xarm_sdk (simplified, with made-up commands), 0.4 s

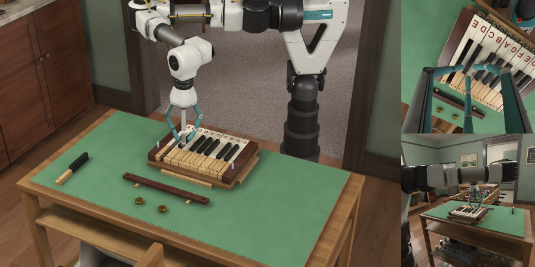R 358 -474 85, -4 -4 -100, 51 86 -6, 30, tips 0 -21 199, 18 11 199, -19 11 199. Base. Camera 1845 -456 1072, -84 2 -54, 4 100 -3
arm.set_servo_cartesian([358.1, -473.8, 85.4, -176.6, -0.9, 149.4])
arm.set_gripper_position(144)
arm.move_thumb(0.0, -20.9, 199.3)
arm.move_index(18.4, 10.7, 199.4)
arm.move_middle(-18.6, 10.7, 199.0)
base.move(0.0, 0.0, 0.0)

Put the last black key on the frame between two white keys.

arm.set_servo_cartesian([358.3, -473.6, 91.5, -176.5, -1.0, 149.4])
arm.set_gripper_position(140)
arm.move_thumb(0.0, -21.1, 199.3)
arm.move_index(17.8, 10.4, 199.1)
arm.move_middle(-17.8, 10.4, 198.8)
base.move(0.0, 0.1, 0.0)
